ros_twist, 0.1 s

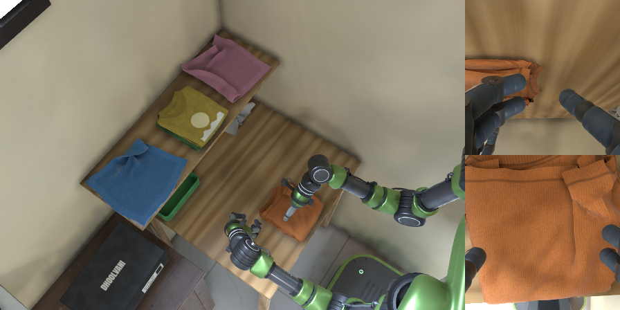R 497 -21 867, 13 0 -99, 1 -100 0, 105, tips 0 -61 145, 12 61 147, -12 60 147. L 596 129 888, 7 -62 -78, 100 1 9, 30, tips 0 24 146, 12 -23 147, -12 -23 147. Base. Camera 282 552 2493, 29 -34 -90, -81 -58 -4

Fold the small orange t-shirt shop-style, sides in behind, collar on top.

right_twist: {linear: {x: 0.004, y: -0.004, z: -0.083}, angular: {x: -0.01, y: 0.27, z: -0.01}}
right_gripper: {position: 0.105}
right_thumb: {thumb_x: 0.000, thumb_y: 0.000, thumb_z: 0.000}
right_index: {index_x: 0.000, index_y: 0.000, index_z: 0.000}
right_middle: {middle_x: 0.000, middle_y: 0.000, middle_z: 0.000}
left_twist: {linear: {x: 0.000, y: 0.000, z: 0.000}, angular: {x: 0.00, y: 0.00, z: 0.00}}
left_gripper: {position: 0.030}
left_thumb: {thumb_x: 0.000, thumb_y: 0.000, thumb_z: 0.000}
left_index: {index_x: 0.000, index_y: 0.000, index_z: 0.000}
left_middle: {middle_x: 0.000, middle_y: 0.000, middle_z: 0.000}
cmd_vel: {linear: {x: 0.000, y: 0.000}, angular: {z: 0.00}}
